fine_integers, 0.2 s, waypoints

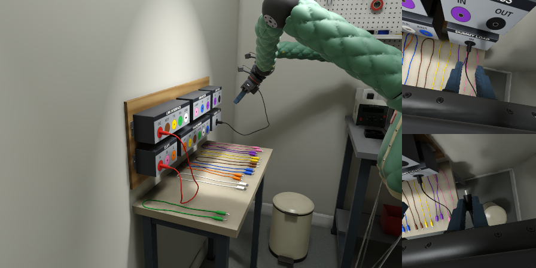R 752 -465 1091, 38 0 -93, 0 -100 0, 14. L 772 -280 1042, 59 0 -81, -1 -100 0, 25. Base. Camera 424 1116 1321, 34 -89 -30, -93 -36 1
75241,-46498,109070,30801,13,6049,1384,77241,-28000,104178,29852,-87,9772,2479,0,0,0

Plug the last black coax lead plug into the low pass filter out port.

76249,-43964,108876,30792,25,6024,4,74473,-25211,107566,29900,-55,9687,2479,2,0,4
